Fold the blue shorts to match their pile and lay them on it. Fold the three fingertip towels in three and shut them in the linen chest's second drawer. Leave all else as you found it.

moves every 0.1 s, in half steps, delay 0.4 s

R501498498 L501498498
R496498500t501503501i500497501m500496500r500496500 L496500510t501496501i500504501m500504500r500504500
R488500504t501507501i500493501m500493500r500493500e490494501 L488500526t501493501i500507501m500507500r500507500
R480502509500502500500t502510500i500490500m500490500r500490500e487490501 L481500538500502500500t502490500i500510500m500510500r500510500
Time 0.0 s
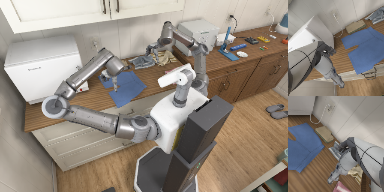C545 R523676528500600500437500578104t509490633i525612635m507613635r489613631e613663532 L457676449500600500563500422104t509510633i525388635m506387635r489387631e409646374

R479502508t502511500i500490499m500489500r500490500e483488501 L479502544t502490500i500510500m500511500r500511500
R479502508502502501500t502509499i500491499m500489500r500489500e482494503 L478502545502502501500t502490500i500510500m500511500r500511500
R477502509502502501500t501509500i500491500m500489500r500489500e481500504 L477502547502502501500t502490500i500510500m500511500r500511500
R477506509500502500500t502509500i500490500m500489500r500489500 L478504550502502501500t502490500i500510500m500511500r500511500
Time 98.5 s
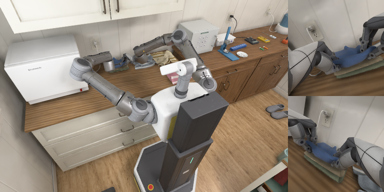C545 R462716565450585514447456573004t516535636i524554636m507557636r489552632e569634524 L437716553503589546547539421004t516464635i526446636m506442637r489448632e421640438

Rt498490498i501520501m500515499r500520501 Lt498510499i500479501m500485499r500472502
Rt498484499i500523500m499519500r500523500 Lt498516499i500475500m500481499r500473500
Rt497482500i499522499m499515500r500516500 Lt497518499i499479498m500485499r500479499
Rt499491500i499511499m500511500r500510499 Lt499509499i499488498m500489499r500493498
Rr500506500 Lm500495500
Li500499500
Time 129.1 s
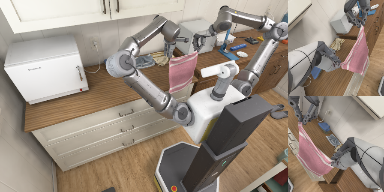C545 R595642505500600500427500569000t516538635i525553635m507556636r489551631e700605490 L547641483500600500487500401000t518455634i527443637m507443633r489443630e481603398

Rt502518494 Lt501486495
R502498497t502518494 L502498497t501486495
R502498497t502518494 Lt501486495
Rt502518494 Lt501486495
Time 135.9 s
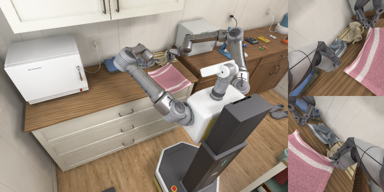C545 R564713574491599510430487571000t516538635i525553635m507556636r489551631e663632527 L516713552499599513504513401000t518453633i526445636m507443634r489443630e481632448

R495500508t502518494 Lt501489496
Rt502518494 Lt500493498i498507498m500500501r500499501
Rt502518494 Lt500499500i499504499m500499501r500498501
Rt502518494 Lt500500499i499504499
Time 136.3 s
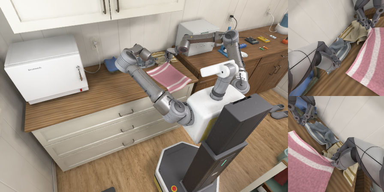C545 R561715581491599510430487571000t516538635i525553635m507556636r489551631e660636529 L512715559499599513504513401000t518452634i526444636m507443634r489442630e482635452

Rt502518494 L501498498500498500500r500499500
Rt502518494
Rt502518494
Rt502518494
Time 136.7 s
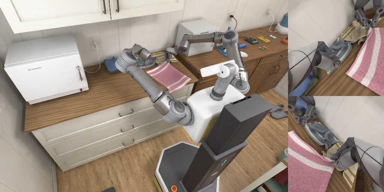C545 R560715581490599510430486571000t516538635i525553635m507556636r489551631e659637529 L512715559499599514504514401000t518453634i526443636m507442634r489441631e482637452

R501498498t502518494
Rt502518494
Rt502518494 Lt500499500i500502499m500499500r500499500
Rt502518494 L503498495498494499500t499507501i501494501m500493501r500494501
Rt502518494 L507498493496488500500t497518501i501483501m500486501r500487501
Rt502518494 L511498490494486498500t496524500i501480500m500483500r500483500
Rt502518494 L511500490494486498500t497518500i500482499m500486500
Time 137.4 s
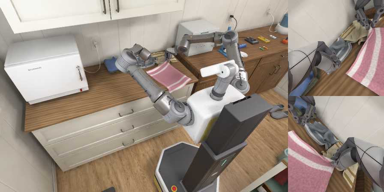C545 R560715582490599510431486571000t516538635i525553635m507556636r489551631e659637529 L512715559499599514505514401000t518454633i526444636m507441635r489440631e482636452

Rt502518494 L508500491494484498500i499490499r500493500
Rt502518494 L508500491493482500500t500502500r500497500
Rt502518494 L511502490493482500500i499499500r500499500
Rt502518494 L511500490491482499500t500499500i499501500
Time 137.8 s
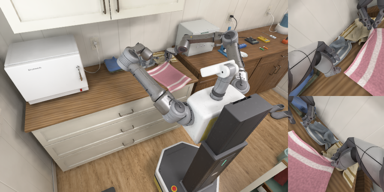C545 R561715582490599510431486571000t516538635i525553635m507556636r489551631e659637529 L514715558500599510513510401030t515473634i527427637m507426635r489425632e485634454

Rt502518494 L509502489491482499500
Rt502518494 L508504491494482498500
Rt502518494 L509504494494482498500
Rt502518494 L507506493494484498500
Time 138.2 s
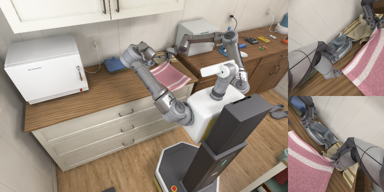C545 R561715582490599510431486571000t516538635i525553635m507556636r489551631e659637529 L516716556500600504528504404041t514478634i525421636m507421635r489421631e490630457

Rt502518494 L505508492494484498500
Rt502518494 L507510493495484497500
Rt502518494 L507512493497486498500
Rt502518494 L504510493498490499500
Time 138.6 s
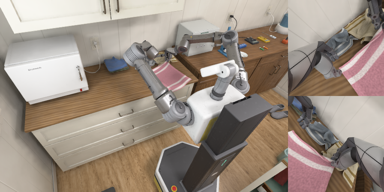C545 R561715582490599510431486571000t516538635i525553635m507556636r489551631e659637529 L517717555501600499540499408040t514477634i525422636m507421635r489421631e493629459

Rt502518494 L502504497498494499500
Rt502518494
Rt502518494
Rt502518494
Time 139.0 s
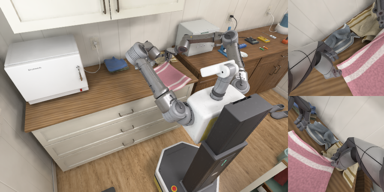C545 R561715582490599510431486571000t516538635i525553635m507556636r489551631e659637529 L519720553503600496550495414040t514477634i525422636m507421635r489421631e497629461

Rt502518494 L502500497
Rt502518494 L504508498502502501500
Rt502518494 L507516497503502502500
Rt502518494 L508520498503500502500
Rt502518494 L508520498
Rt502518494 L508520498502500501500e515508514
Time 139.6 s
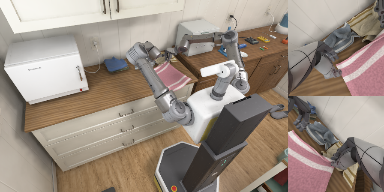C545 R561715582490599510431486571000t516538635i525553635m507556636r489551631e659637529 L519720553503600495551494414040t514477634i525422636m507421635r489421631e497630462

Rt502518494 L508518498503500502500
Rt502518494
Rt502518494
Rt502518494
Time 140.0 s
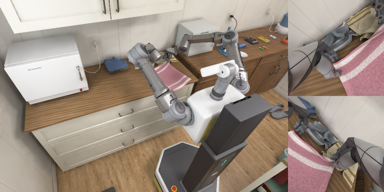C545 R561715582490599510431486571000t516538635i525553635m507556636r489551631e659637529 L521725553502600497551497414040t514477634i525422636m507421635r489421631e500631464

Rt502518494
Rt502518494 Lt500498500i500504499m500503500r500503500
Rt502518494 L499504497t501496500i500507499m500505500r500505500
Rt502518494 Li500506500m500505500r500505500
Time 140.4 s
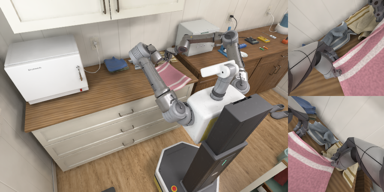C545 R561715582490599510431486571000t516538635i525553635m507556636r489551631e659637529 L522727554501600499551498414039t514477634i525422636m507421635r489421631e501630465

Rt502518494 Lt501496500i500504500m500505500r500505500
Rt502518494 Lt501496500i500504500m500505500r500505500
Rt502518494 Lt501495500i500505500m500505500r500505500
Rt502518494 Li500505500m500505500r500505500
Rt502518494 Lt501494500i500505500m500505500r500505500
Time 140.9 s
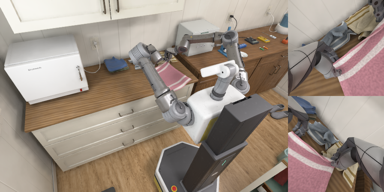C545 R561715581490599510431486571000t516538635i525553635m507556636r489551631e659637529 L522727553501600498551498414033t514476634i525427635m507425635r489425631e500630465

Rt502518494 Lt501493500i500505500m500506500r500505500
Rt502518494 Lt501493500i500505500m500506500r500505500
Rt502518494 Lt500498500i500505500m500506500r500505500
Rt502518494 L498506499i500505500m500506500r500505500
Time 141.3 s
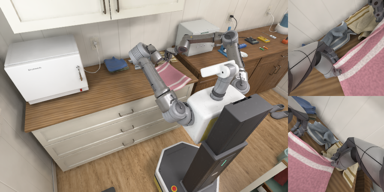C545 R561715581490599510431486571000t516538635i525553635m507556636r489551631e659637529 L522726553501600498551498414027t514475634i525433635m507431636r489431631e500630465

Rt502518494 Li500505500m500506499r500505500
Rt502518494 Lt500499499i500506500m500506499r500505500
Rt502518494 Li500506499m500506499r500506500
Rt502518494 Li500506499m500505500r500506500
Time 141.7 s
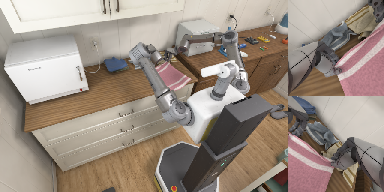C545 R561715581490599510431486571000t516538635i525553635m507556636r489551631e659637529 L522726553501600498551498414018t515472635i525439636m507438636r489437631e500630465

R499498497t502518494 Lt501495500i500502500m499500500r500505500
Rt502518494 Lt501487498i499504499m499501499
Rt502518494 Lt502479496i497508497m499504498
Rt502518494 Lt503475493i497510495m500506497
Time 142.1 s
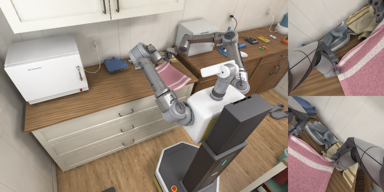C545 R561715581490599510431486571000t516538635i525553635m507556636r489551631e659637529 L522727554501600498551498414011t515473634i525446635m507445635r489445632e500631465

Rt502518494 Lt502479494
Rt502518494 Lt502480494i498510496m500507497
Rt502518494 Lt502481494
Rt502518494 Lt502481494m499508497
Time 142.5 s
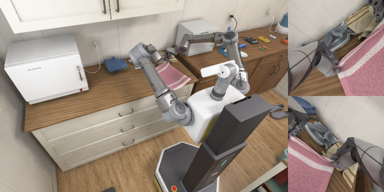C545 R561715581490599510431486571000t516538635i525553635m507556636r489551631e659637529 L522727554501600498551498414003t516467634i524450634m506446635r489449632e501631465

Rt502518494 Lt502480493m499509496
Rt502518494 Lt502479493
Rt502518494 Lt502479493
Rt502518494 Lt502479493
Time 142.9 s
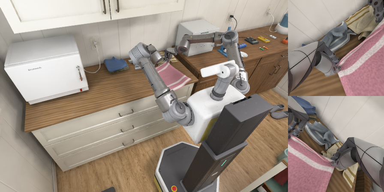C545 R561715581490599510431486571000t516538635i525553635m507556636r489551631e659637529 L522727554501600499551498414002t516465634i525449635m507445636r489449632e501630465

Rt502518494 Lt502479493m499509496
Rt502518494 Lt502479493
Rt502518494 Lt502479493
Rt502518494 Lt502479494
Rt502518494 Lt502479494
Rt502518494 Lt502479493
Rt502518494 Lt502478493
Rt502518494 Lt502478493
Rt502518494 Lt502478493
Rt502518494 Lt502478493
Rt502518494 Lt502478493
Rt502518494 L498504499t502478493
R498500499500502500500t502518494 L494496501502502501500t502478493
R500500500500506500500t502518494e487494499 L492486505503506502500t502478493
R500498500500508500500t502518494e482492498 L493478507505508503500t502479492
R498496499500508500500t502518494 L492474509506508502500t502479492
R499498502500508500500t502518494 L490474512506508502500t502479492
R497500505500508500500t502518494 L489476514505508503500t502479493
